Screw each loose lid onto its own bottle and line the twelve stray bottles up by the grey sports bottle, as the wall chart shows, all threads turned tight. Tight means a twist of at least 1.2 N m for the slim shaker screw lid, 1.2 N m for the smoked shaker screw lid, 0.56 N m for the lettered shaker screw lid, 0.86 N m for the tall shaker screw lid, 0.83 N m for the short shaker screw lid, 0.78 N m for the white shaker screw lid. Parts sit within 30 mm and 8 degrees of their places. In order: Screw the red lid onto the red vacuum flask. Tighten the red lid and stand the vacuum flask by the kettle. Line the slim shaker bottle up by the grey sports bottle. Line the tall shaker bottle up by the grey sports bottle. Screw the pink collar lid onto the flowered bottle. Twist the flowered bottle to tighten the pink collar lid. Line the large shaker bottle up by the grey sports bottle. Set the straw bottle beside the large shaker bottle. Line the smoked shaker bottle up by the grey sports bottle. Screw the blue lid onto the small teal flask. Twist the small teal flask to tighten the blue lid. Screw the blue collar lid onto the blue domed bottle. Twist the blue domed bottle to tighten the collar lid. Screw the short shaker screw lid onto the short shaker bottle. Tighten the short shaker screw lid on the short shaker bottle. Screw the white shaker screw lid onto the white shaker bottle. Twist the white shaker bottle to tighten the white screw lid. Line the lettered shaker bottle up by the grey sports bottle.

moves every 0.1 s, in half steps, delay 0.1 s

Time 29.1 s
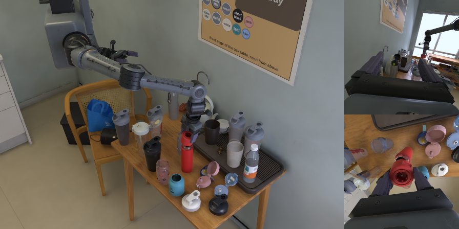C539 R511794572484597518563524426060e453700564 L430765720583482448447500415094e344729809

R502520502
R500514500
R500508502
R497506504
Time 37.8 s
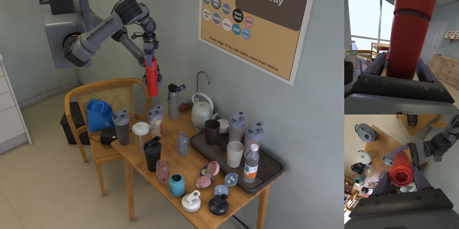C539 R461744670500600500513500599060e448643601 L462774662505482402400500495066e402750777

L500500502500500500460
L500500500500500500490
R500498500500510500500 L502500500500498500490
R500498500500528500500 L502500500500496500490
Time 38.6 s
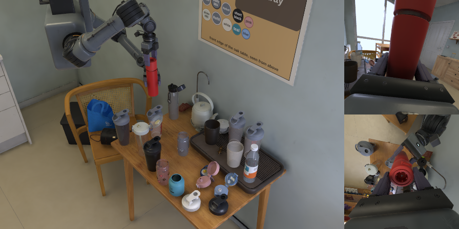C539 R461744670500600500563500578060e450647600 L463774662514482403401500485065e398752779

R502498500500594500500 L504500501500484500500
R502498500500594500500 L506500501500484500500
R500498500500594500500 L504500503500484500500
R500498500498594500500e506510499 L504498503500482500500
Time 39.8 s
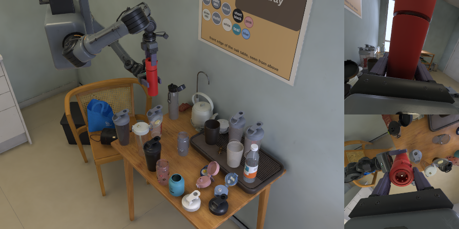C539 R462744670500600500539500408060e454652599 L465773663548483414413500451065e386759780

R500500498498594500500e496490501 L504500503500484498500
R500498498498596500500e498494502 L504498503500482500500
R500498498498596500500 L504498503500482500500
R500500498498594500500e502502500 L504500503500484500500
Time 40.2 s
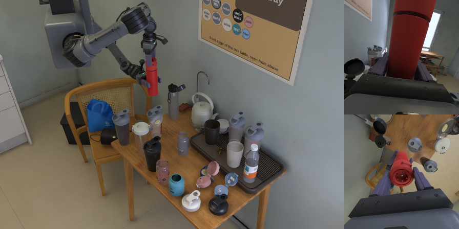C539 R462744669500600500468500405060e454652598 L466773664559483421420500440065e383762778

R500500500498594500500e494488501 L504500503500484500500
R500498500498594500500 L504498503498482500500
R498498498498594500500e504506499 L504498503498482500500
R500498498500594498500e499498496 L503498505500484500500
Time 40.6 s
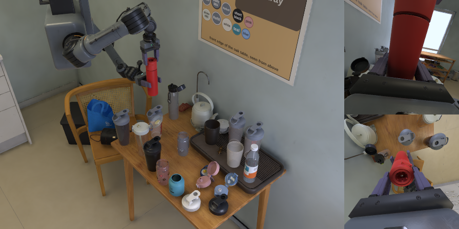C539 R461744669500600500409500458060e454653598 L467773664570483430429500429065e378766774

R500498500500594498500e494488499 L503498505500484500500
R500500500498594500500e500496502 L503500505498484500500
R500500500498586500500 L502500502498484500500
R500498498500568500500e503508495 L501500504500488500500
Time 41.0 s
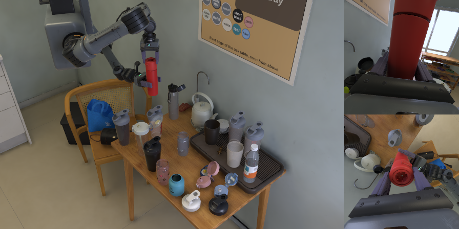C539 R461744669500600500402500518060e454652599 L467773665576482438437500422065e376768772

R500498498500544500500 L502498502500492500500
hold
R500498500498508500500
L500500502
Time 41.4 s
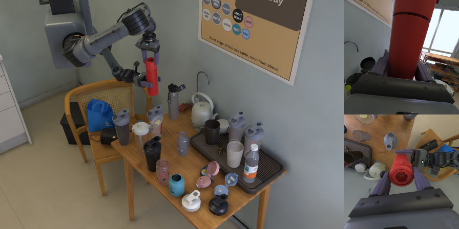C539 R461744669500600500409500542060e455654598 L468773665578482440439500420065e375769770

hold
hold
R500498498500522500500 L502500502500492500500
R500498498500536500500 L502500502500490500500
R500498498498528500500
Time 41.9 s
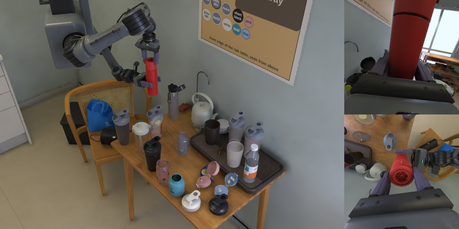C539 R461744669500600500413500549060e455654598 L467773665579483441440500420065e375770770

R502498500
L504500503
L502500500500494502500
L502500500
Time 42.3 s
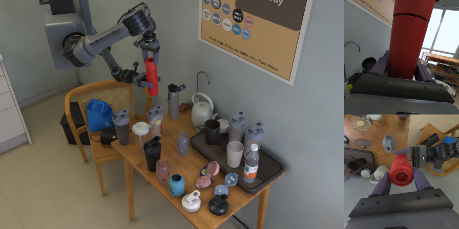C539 R462744669500600500418500557060e455655598 L467773665580482443442501419065e374770769

R498498500500506500500e496494497
R500498500500524500500e490482500 L504500503500494502500
R500498502500542500500e491482502 L504500503500490502500
R498498502500534502500 L504500501500490502500
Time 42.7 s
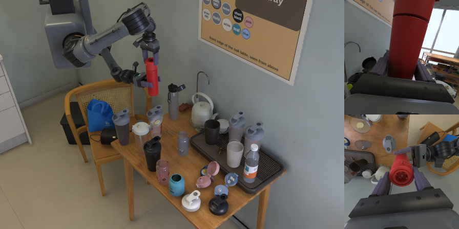C539 R462744669501600499424502565060e454652599 L467773665581482444443501418064e374770768

R498498502
L504500503500492500500
R498498502502508502500
R498498502502510502500
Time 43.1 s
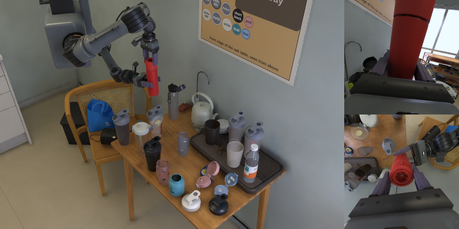C539 R461744669501600499429502570060e454652599 L467773666581483444443500418064e374770768

R500498500502520502500 L504500501500490500500
R500498500502528502500 L504500501500488500500
R500498502502524502500
R500498502
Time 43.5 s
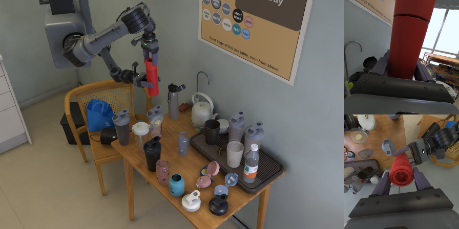C539 R461744669501600499436502576060e454652599 L467773665582483445444500417064e373771768

hold
hold
L504498501500490500530
hold
hold
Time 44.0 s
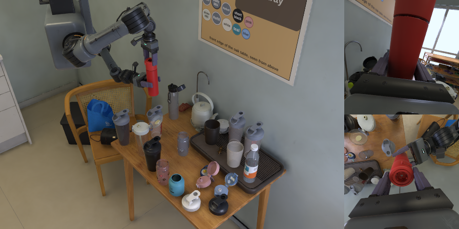C539 R461744669501600499436502577060e454652599 L467773665582483445444500417064e374771768

hold
L502500500
hold
hold
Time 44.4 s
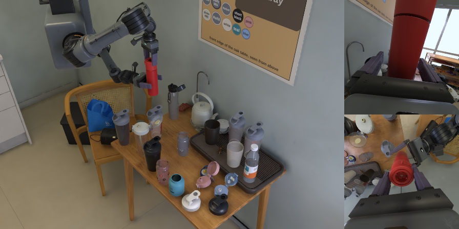C539 R461744669500600500440500580060e454653599 L468773666584483448447500415094e373772766

hold
hold
R509498496500498500500 L493502505
R522500490500494500500e496496491 L484504511
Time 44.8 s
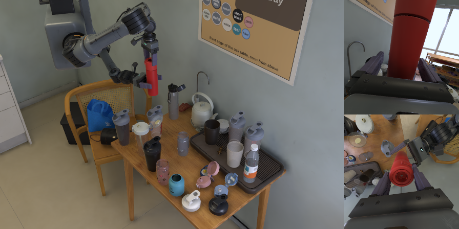C539 R462744669500600500439500579060e454653598 L467773666584483448448500415094e372772767

R540500484502488500500e495498487 L467506520
R558500477500482498500e499502485 L454508527
R571508469500476498500e500504488 L437514538
R578518467500470500500 L427514549
